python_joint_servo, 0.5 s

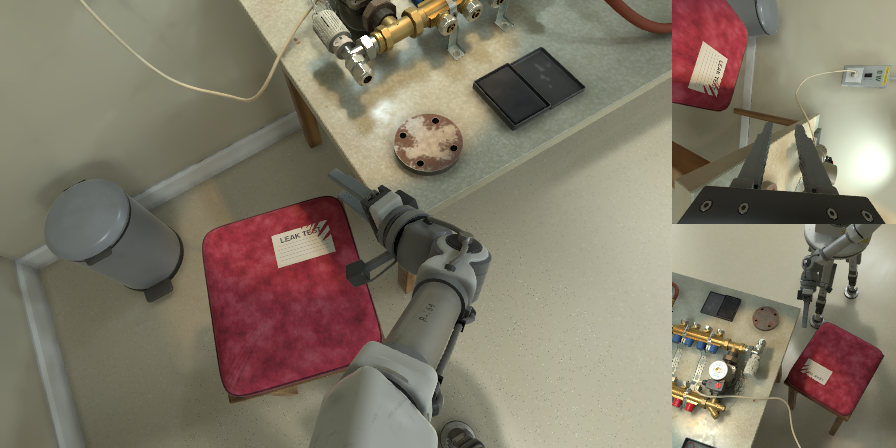R joints -41 55 -56 120 -29 -59 147, 641 12 797, 88 16 -44, 44 3 90, 32. Torso joints 121. Camera 340 107 1383, 39 -9 -92, -48 -87 -12
arm.servo_j([-0.716, 0.964, -0.986, 2.099, -0.509, -1.028, 2.562])
arm.gripper.move(0.032)
torso.move(0.121)

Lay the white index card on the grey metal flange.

arm.servo_j([-0.729, 1.043, -0.916, 1.955, -0.551, -0.883, 2.630])
